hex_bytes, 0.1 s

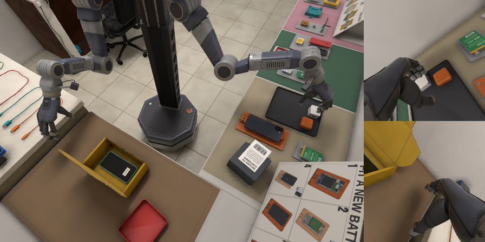R -532 673 377, -4 99 -14, -23 -14 -96, 96, tips 15 -12 123, 21 106 124, 4 106 125, -13 107 122, -28 104 102. L 524 699 463, -1 100 0, -88 -1 48, 58, tips 15 -10 124, 21 -83 126, 4 -83 125, -12 -84 122, -28 -86 109. Base. Camera 1639, -4 86 50, 100 5 0

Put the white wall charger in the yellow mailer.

8008008008008008000008008008008008008008008008008008008008008008007617438237F87E7770658800800800800800800800800800800800800800800800800800800
